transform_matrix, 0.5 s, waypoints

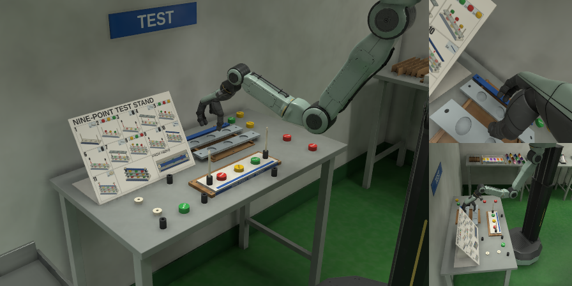R 710 -119 106, 0 1 -100, 94 -35 -1, 63, tips 19 15 148, 30 97 150, 8 97 150, -13 49 80. Base. Camera 25 1521 863, 34 -84 -43, -93 -38 0
matrix: 0.351 0.937 -0.001 0.710 0.936 -0.351 0.013 -0.119 0.012 -0.006 -1.000 0.106; gripper: 0.063; thumb: 0.019 0.015 0.148; index: 0.030 0.097 0.150; middle: 0.008 0.097 0.150; ring: -0.013 0.049 0.080
base: 0.000 0.000 0.000

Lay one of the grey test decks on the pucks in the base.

matrix: 0.437 0.900 -0.001 0.732 0.900 -0.437 0.005 -0.173 0.004 -0.003 -1.000 0.071; index: 0.030 0.096 0.150; middle: 0.008 0.096 0.150
